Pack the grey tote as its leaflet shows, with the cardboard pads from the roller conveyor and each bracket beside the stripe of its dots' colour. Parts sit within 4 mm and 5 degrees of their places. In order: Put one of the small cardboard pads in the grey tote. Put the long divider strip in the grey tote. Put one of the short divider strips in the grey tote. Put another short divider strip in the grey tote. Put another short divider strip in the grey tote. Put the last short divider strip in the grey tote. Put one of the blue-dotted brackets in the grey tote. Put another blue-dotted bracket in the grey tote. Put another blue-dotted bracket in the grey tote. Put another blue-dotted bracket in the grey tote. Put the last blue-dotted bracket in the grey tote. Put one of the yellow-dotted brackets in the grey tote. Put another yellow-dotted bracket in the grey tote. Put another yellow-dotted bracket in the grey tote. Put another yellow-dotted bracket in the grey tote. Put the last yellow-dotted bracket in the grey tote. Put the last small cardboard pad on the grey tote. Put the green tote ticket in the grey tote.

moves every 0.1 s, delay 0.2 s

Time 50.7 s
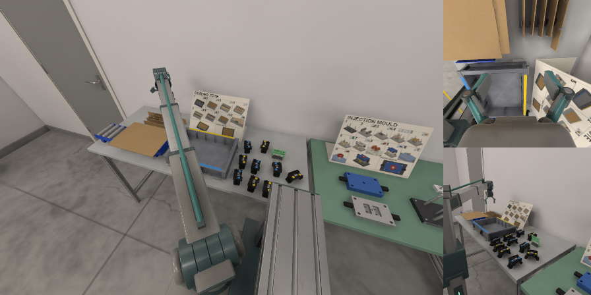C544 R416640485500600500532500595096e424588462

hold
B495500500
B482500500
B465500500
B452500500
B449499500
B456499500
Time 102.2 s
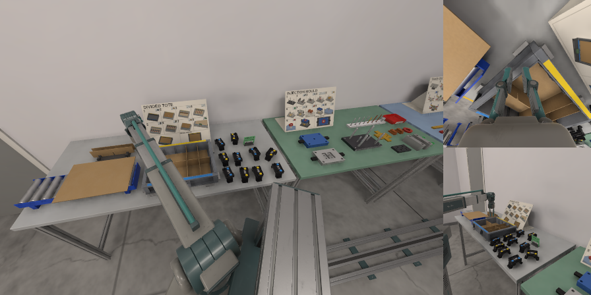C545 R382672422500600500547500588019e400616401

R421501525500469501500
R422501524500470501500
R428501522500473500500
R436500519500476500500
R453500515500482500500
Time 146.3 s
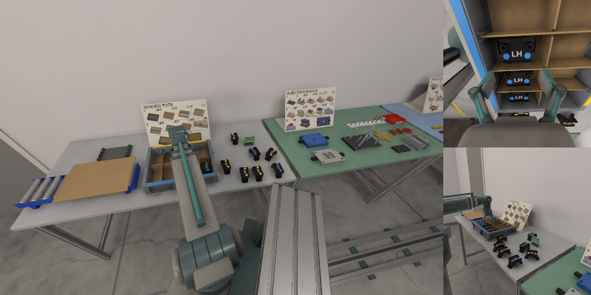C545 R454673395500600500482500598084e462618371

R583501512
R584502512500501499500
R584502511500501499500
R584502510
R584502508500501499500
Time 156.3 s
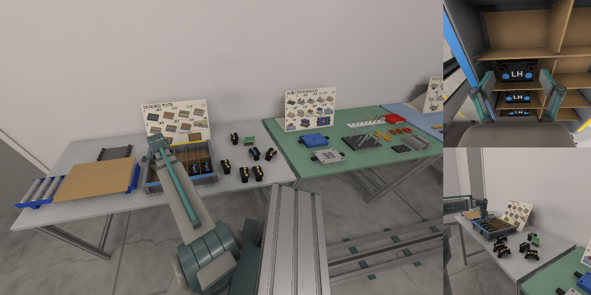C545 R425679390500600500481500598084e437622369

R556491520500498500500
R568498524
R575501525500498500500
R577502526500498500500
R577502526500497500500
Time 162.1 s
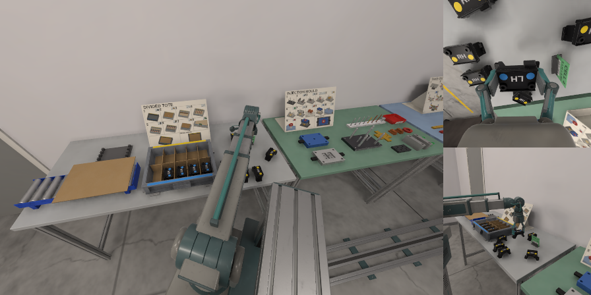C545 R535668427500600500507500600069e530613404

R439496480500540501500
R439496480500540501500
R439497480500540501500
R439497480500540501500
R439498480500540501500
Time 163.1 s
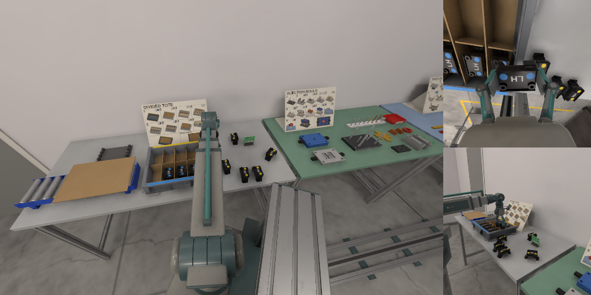C545 R480666410500600500596500527069e482612385

R439500480500540501500
R440501480500540501500
R439501479500540501500
R439502479500540501500
R439502480499540501500
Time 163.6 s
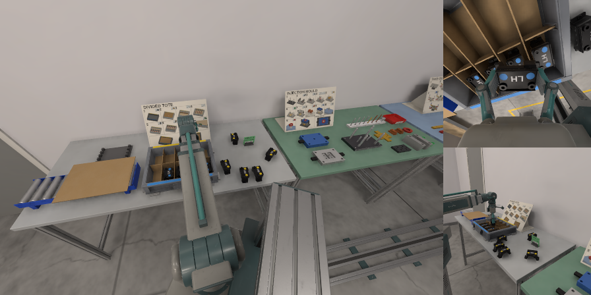C545 R454666402500600501595500469069e461612377

R439502480499540501500
R439502480499540501500
R439502480500540500500
R440502480500539500500
R443502482500537501500
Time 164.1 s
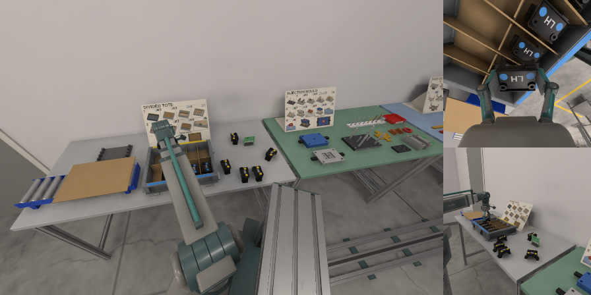C545 R428667393500600500562500422069e439613371

R449502484500533501500
R461501488500525501500
R474501492500517501500
R487500496500509501500
R495500498
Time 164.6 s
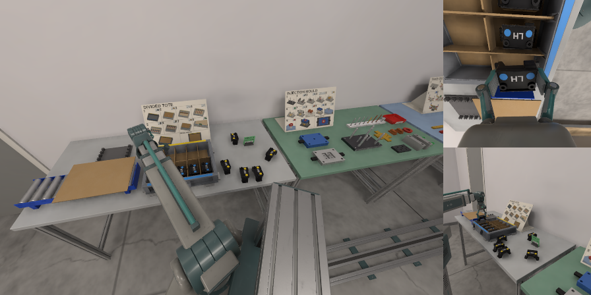C545 R408668387500600500523500403069e423613367

hold
hold
hold
R500505500
R500511500
R500522501
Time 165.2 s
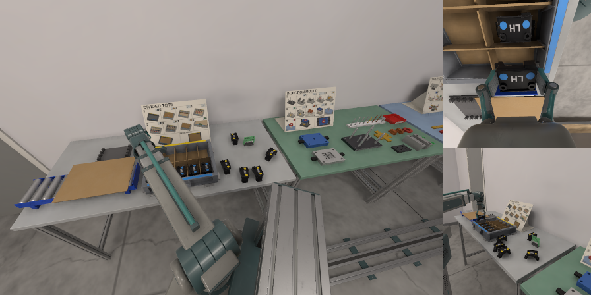C545 R406668386500600500519500402069e422613366

R500531501
R500537501
R500538500
R500530500500501500500
R500521500
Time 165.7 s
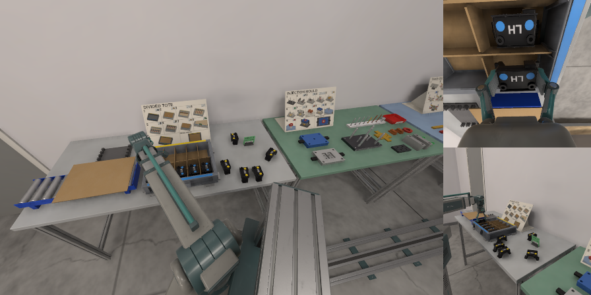C545 R406681387500600500519500402069e422624367

R500512500
R500507500500500500515
R500504500
hold
hold
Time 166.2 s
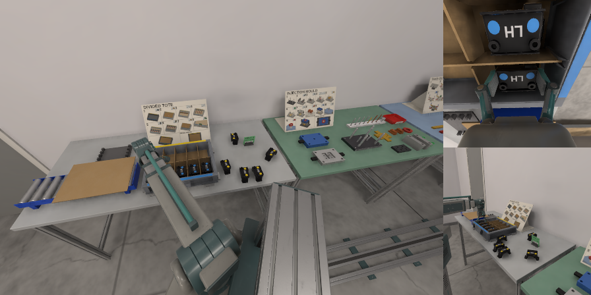C545 R406687387500600500518500402074e422629367

hold
hold
R500493500
R500485500
R502472500
R506464501
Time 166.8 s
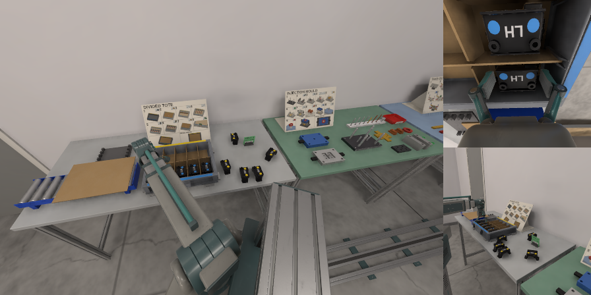C545 R406686387500600500519500402084e422629367

R519467504500499500500
R534477508
R552490511500498500500
R565497514500498500500
R573501515500498499500
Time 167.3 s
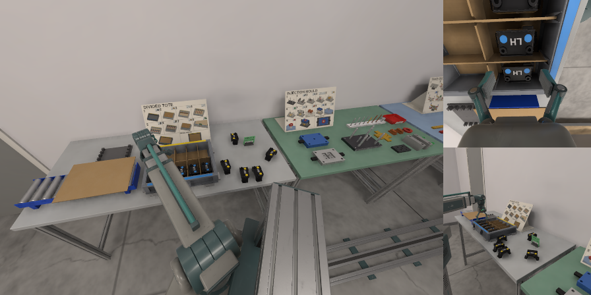C545 R416674389499600500520500402084e430618368

R576501516500498499500
R576502516500497499500
R576502516
R576502516500497499500
R576502517
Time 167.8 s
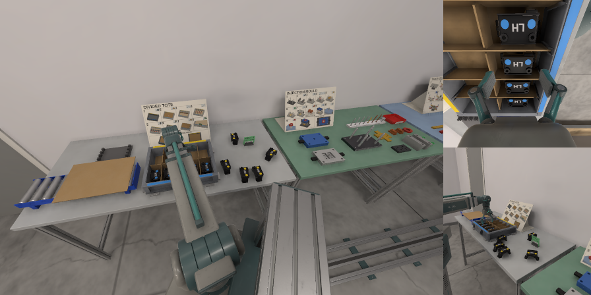C545 R448674395499600500523500403084e456619372

R577502517500497499500
R577502517
R577501517500497499500
R575501517
R570501515500497499500
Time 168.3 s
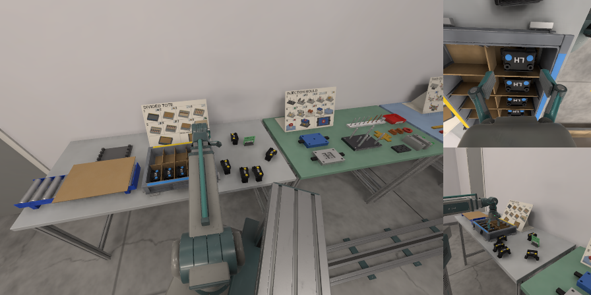C545 R480675402499600500527500404084e482619377

R562502514
R548501510
R532501508501499499500
R517500504
hold
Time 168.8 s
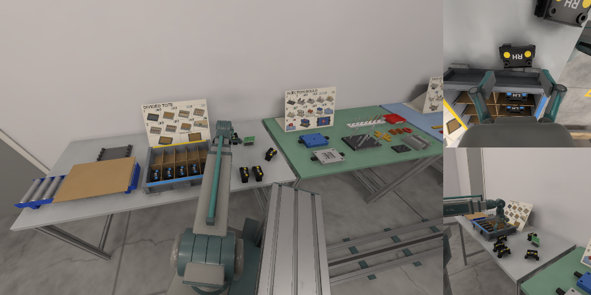C545 R504675407499600500529500404084e502619382

hold
hold
hold
R500504500
R500509500
R500517500
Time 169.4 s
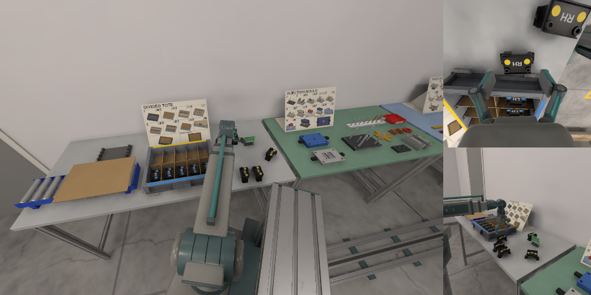C545 R506675407500600500530500405084e503620382

R500524500
R500528500
R500529500
R500523500
R500517500
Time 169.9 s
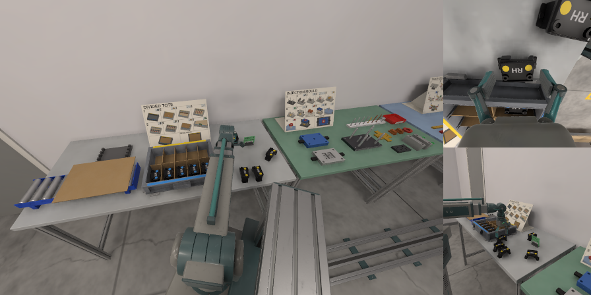C545 R506685407500600500530500405084e503627382

hold
R500504500
hold
R500500500499500500474
hold
